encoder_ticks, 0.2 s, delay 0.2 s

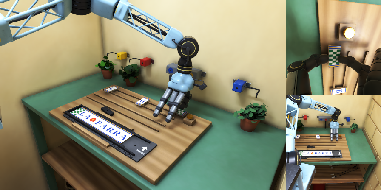R joints -24 72 -60 82 59 67 120, 801 -127 856, -11 -3 -99, -96 -27 11, 24, tips 0 -25 158, 30 125 157, 0 22 159, -30 125 157. Torso joints 542. Camera 231 -704 1330, 49 75 -45, 84 -55 1
1770,2867,1370,2983,2723,2812,3412,24,0,-25,158,30,125,157,0,22,159,-30,125,157,542

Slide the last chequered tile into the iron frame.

1768,2858,1373,3004,2728,2801,3397,32,0,-30,158,30,124,157,0,28,161,-30,125,157,542
